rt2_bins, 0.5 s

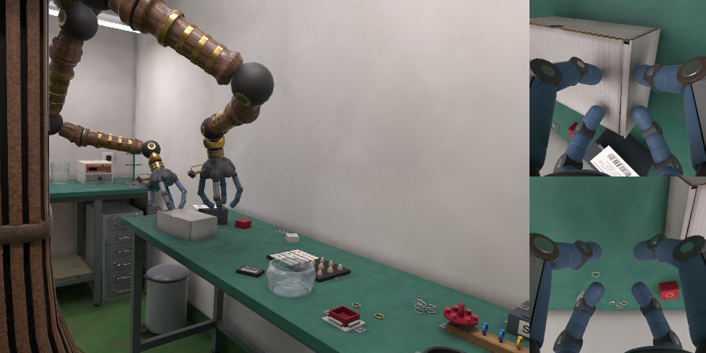R 547 -23 981, 21 7 -97, 53 83 18, 58, tips 0 -39 179, 38 0 179, 0 39 179, -38 0 179. L 449 270 906, 20 -51 -84, -87 29 -39, 58, tips 0 39 179, 38 0 179, 0 -38 179, -39 1 179. Base. Camera -51 -1320 1270, 51 85 -12, 86 -51 6

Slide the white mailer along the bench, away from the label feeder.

0 133 145 124 104 158 157 179 128 128 128 128 128 128 128 128 128 128 128 128 139 98 129 128 129 128 182 128 127 128 128 128 128 128 128 128 129 127 128 128 128 128
